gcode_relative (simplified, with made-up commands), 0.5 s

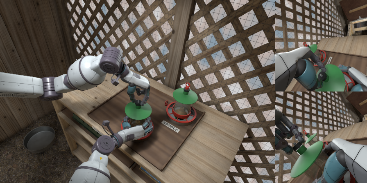R 717 239 103, 35 88 -31, 93 -37 0, 91, tips 22 4 153, 29 118 157, 7 114 155. L 723 251 228, -1 1 -100, -100 3 1, 7, tips 9 -37 153, 36 -73 156, 9 -56 87. Base. Camera 554 -372 823, 19 74 -64, 97 -24 2

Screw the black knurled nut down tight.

T1 G91 G1 X0.0 Y0.0 Z0.0 A0.0 B0.0 C0.0 S76.3
T2 G91 G1 X0.0 Y0.0 Z0.0 A0.0 B0.0 C0.0 S5.9
T2 M100 (thumb) -9.0 13.5 1.9
T2 M100 (index) 8.0 -12.7 3.8
